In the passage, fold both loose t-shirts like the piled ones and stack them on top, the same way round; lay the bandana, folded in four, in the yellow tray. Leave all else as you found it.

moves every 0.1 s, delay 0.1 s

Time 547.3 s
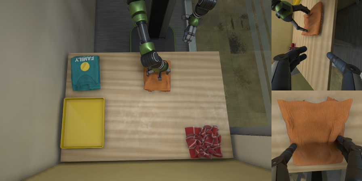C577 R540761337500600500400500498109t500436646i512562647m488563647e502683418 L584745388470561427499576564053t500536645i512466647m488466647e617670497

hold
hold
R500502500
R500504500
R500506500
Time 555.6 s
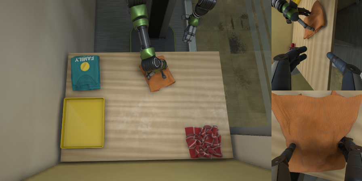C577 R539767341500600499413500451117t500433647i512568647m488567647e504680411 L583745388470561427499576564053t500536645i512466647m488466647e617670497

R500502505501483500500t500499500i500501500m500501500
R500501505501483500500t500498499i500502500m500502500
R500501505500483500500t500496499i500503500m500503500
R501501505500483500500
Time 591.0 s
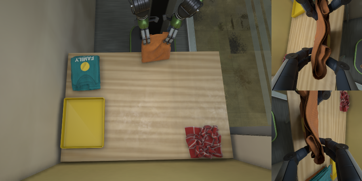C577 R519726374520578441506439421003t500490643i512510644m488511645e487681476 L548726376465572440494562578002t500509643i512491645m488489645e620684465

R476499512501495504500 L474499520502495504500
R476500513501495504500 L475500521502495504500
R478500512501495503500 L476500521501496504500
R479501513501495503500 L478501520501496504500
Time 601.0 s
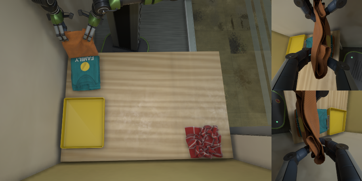C577 R409713370509582444505443418003t500490643i512510644m488511645e430656468 L438715372452570448494557582002t500509643i512491645m488489645e548663410

R500504478504500500500 L500504477504500501500
R500504476504500500500 L501504477504500500500
R501505478504500500500 L501505478504500500500
R501506478504500500500 L500505478503500500500
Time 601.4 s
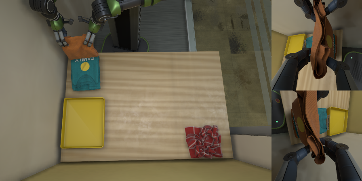C577 R409715363509584447506446416003t500490643i512510644m488511645e427659461 L438717365452572451494554584002t500509643i512491645m488489645e545663411

R500507479504500500500 L500506479503500500500
R500508479503500500500 L500507479503500500500
R500508479504500500500 L500508479504500500500
R500509479504500500500 L501509480504500500500
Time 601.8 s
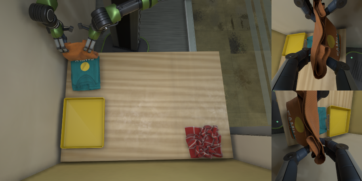C577 R409717354509587451506451413003t500490643i512510644m488511645e422663449 L438719356452575454494550587002t500509643i512491645m488489645e538664411

R500509481504500500500 L500509482504500501500
R500509484503500501500 L501509484504500500500
R501507488503500501500 L501507487
R501506492 L500505491502500500500
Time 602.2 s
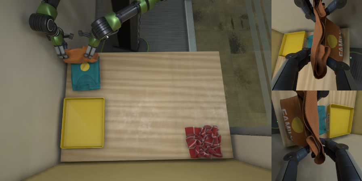C577 R409720348509589455506454411003t500490643i512510644m488511645e421665442 L438722350451576458494545589002t500509643i512491645m488489645e535665410

hold
R500502499 L500502499
hold
hold
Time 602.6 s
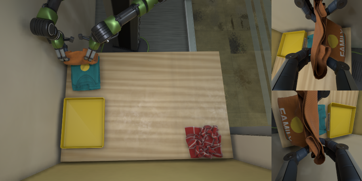C577 R409721346508590457506456410003t500490643i512510644m488511645e420665439 L438723348451577459494544590002t500509643i512491645m488489645e533665409

hold
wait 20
R500502498501500500500 L501502498
R500504496502500500500 L501504496501500500500
R501507492503500500500 L501507492503500500500
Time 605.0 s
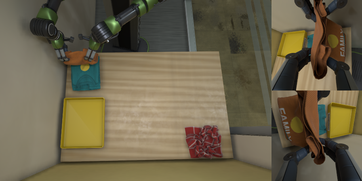C577 R409721346508590457506456410003t500490643i512510644m488511645e420665439 L438723348451577459494544590002t500509643i512491645m488489645e533665409

R501510490503500500500 L501509490504500501500
R501512487504500500500 L501511487504500501500
R500514486505500500500 L501513486504500500500
R500514485505500500500 L501514485505500500500
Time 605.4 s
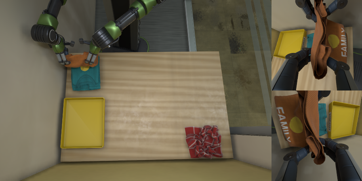C577 R409725341508592462506461408003t500490643i512510644m488511645e418666431 L438727343451579463494539592002t500509643i512491645m488489645e529666406

R500515485505500500500 L501515486505500500500
R501515486506500501500 L500514486505499500500
R501516487506500501500 L500515487505499500500
R501516488506500501500 L500515487506500500500
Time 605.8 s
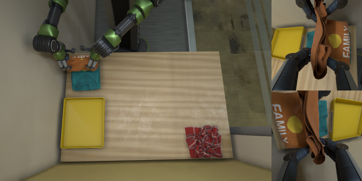C577 R409730336508594468507467406003t500490643i512510644m488511645e417666425 L438731338451581468493534594002t500509643i512491645m488489645e525666403

R500517488505501500500 L501516488506500501500
R500517488505501500500 L501516488506500501500
R500517488506500500500 L501517488505500500500
R501517488506500500500 L501517489506500500500
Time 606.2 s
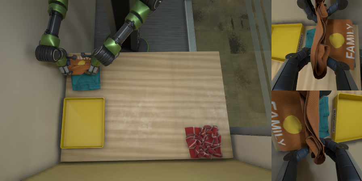C577 R409737332507597475506475403003t500490643i512510644m488511645e416664413 L439738333450583474493526596002t500509643i512491645m488489645e520665396

R501518489506500501500 L500517489506500500500
R501518490506500501500 L500517489506500500500
R500518490506500501500 L501516490506500500500
R500518490506500500500 L501516491506500500500
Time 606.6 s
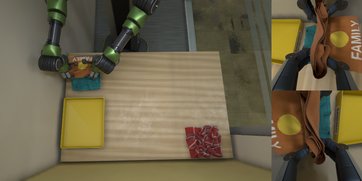C577 R409743328506598482506481402003t500490643i512509644m488511645e416663405 L439743330450584480493519598002t500509643i512491645m488489645e516664390

R500519490507500500500 L501517491507500501500
R500518492507500500500 L500517492506500501500
R500515493506500501500 L500515493506500500500
R500511495504500501500 L501512495505500500500
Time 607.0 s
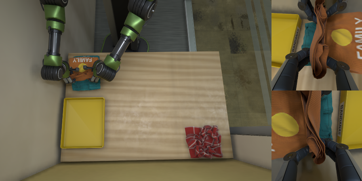C577 R409750324506599491506491401003t500490643i512509644m488511645e414658390 L439750326449585488493510599002t500509643i512491645m488489645e510662380

R501508497503500500500 L501508496
R501505499 L501505499
R501503501501500500500
hold
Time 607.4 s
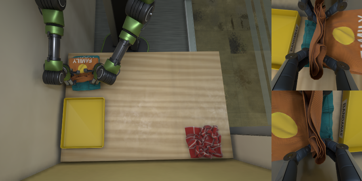C577 R409752323506600494506493400003t500490643i512509644m488511645e414656386 L439752325449585490493508599002t500509643i512491645m488489645e509660377

R500501501
hold
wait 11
R501498501499500500500 L500498502
R501495503497500500500 L501494503498500500500
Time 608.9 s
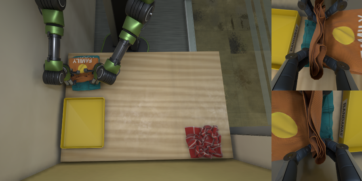C577 R409751323506600494506493400003t500490643i512509644m488511645e414655386 L439752325449585490493508599002t500509643i512491645m488489645e509660377

R502490505496500500500 L501489505497500500500
R502485508494500500500 L502485508495500500500
R502480509493499500500 L501481510494500500500
R501478512492499500500 L501479512493500499500
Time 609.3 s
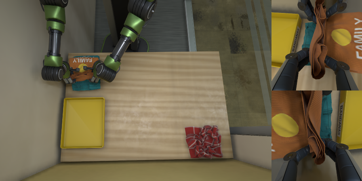C577 R410746325506599487507487401003t500490643i512509644m488511645e415660396 L439746327449585485493513599002t500509643i512491645m488489645e513663384

R500477513492500500500 L501477513492500499500
R500477515492500499500 L500478514492500500500
R500477515493500499500 L500479515492500500500
R500478516493500499500 L500480516492500500500
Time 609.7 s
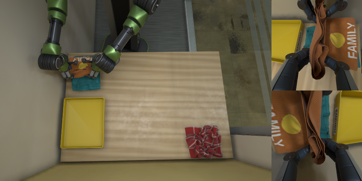C577 R410739329507597479507478403003t500490643i512510644m488511645e416663407 L439739331450584478493521597002t500509643i512491645m488489645e517665392

R500478516492500500500 L500480517492500500500
R500479518492500500500 L500480517492501500500
R500479518492500500500 L500481518492501500500
R500480519492500499500 L501481518492500500500
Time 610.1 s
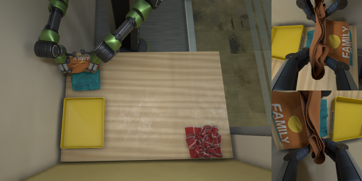C577 R410730335507595469507469405003t500490643i512510644m488511645e417665419 L439731337450582470494531595001t500509643i512491645m488489645e523666400

R500481519492500499500 L500482519493500500500
R500481519492500499500 L500482519493500499500
R501481520493500500500 L500483520493500499500
R501482520493500500500 L500483521493500500500
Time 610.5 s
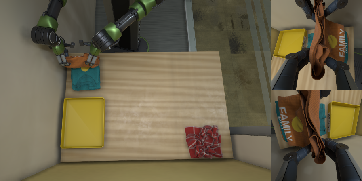C577 R410722342508591459506459409003t500491642i512510644m488511645e419665434 L439724344451579462494541591001t500509643i512491645m488489645e530665408

R500483521493500500500 L500483521493500500500
R500483521493500500500 L500483522493500500500
R500483522494500500500 L500484522494500500500
R500484523494500500500 L500485522494500500500
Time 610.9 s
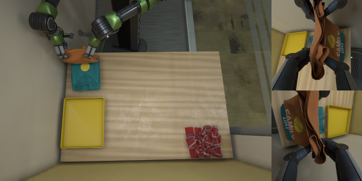C577 R410716349508588452506452413003t500491642i512510644m488511645e420664443 L439718351452576456494548588001t500508642i512491645m488489645e535665411

R500485523495500499500 L500485523495500500500
R500485523495500499500 L500485523495501500500
R500487524495500500500 L500488524495501500500
R500490525496500500500 L500491525496500500500
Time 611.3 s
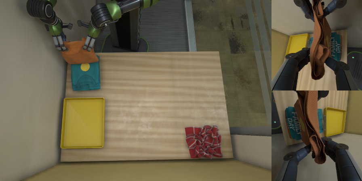C577 R410710357509584447506446416003t500491642i512510645m488511645e423662454 L439712359452573451494553584001t500508642i512491645m488489645e542664412

R500494527497500500500 L501495527497500500500t500484492
R500498528498500500500 L500497528
R500501527 L500501527i500513494
R500505524499500500500 L500505524499500500500
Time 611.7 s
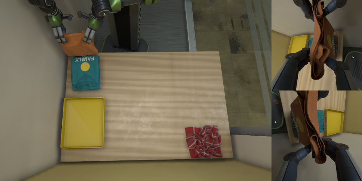C577 R409708367509582444506443418002t500491642i512510645m488511645e429657467 L439710369452571448495556582001t500508642i512491645m488489646e548663411

R500514516 L500514516
R500522508 L500522508
R500521496501500500500 L500521496501500500500
R500515486502500500500 L500515486503500500500
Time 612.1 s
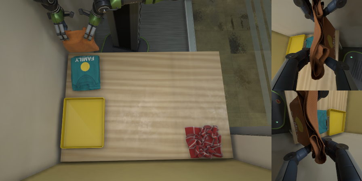C577 R409713371509582443506443418002t500491642i512510645m488511645e431654471 L439715373452570448494557582001t500508642i512491645m488489646e550662409

R500510477504500500500 L500510477504500501500
R500508474505500500500 L500507473505500501500
R500507472505500501500 L501507473505500500500
R501508473505500501500 L501507473505500500500
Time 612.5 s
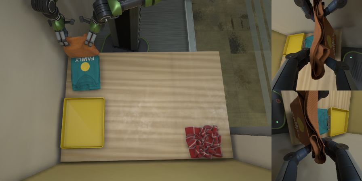C577 R409716364509584447506446416003t500491642i512510645m488511645e427658463 L439718366451573451494553585001t500508642i512491645m488489646e546663412

R501510474505500500500 L501509474504500500500
R500511476505500500500 L500511475504500500500
R500512478505500500500 L500512478505500500500
R500511481505500500500 L500511481505500500500
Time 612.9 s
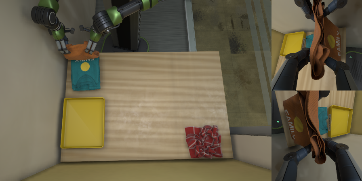C577 R410720355508588452506452413003t500491642i512510645m488511645e422663452 L439721356451575456494548588001t500508642i512491645m488489646e540664412

R500510485 L501509486
R501507490502500500500 L501507490502500500500
R501505495 L500505495
R501502498501500500500
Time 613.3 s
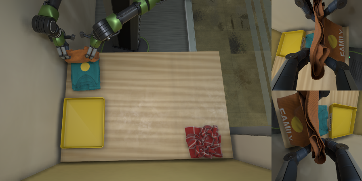C577 R410723349508589456506456411003t500491642i512510645m488511645e420664443 L439725351451577459494544590001t500508642i512491645m488489646e535665411

R500501500 L500501500
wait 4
L500501501
hold
hold
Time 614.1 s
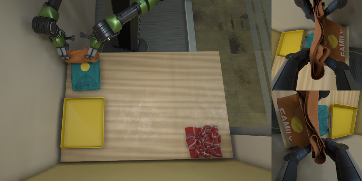C577 R410723349508590457506456410003t500491642i512510645m488511645e420665442 L439725351451577459494544590001t500508642i512491645m488489646e535665410

R500503499501500501500 L500502499501500500500
R500505496 L500503496502500500500
R500507492502500500500 L500506492503500500500
R500509489503500500500 L501509489504500501500
R500512487505500500500 L501512487505500501500
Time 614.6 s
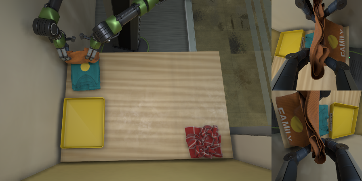C577 R410725347508591458506458410003t500491642i512510645m488511645e420665439 L439726349451578461494541591001t500508642i512491645m488489646e533665409

R501514486506500501500 L501513486505500501500
R501515485506500501500 L501514486505500500500
R501516485506500501500 L501515486505500500500
R500517487506500500500 L500516486506500500500
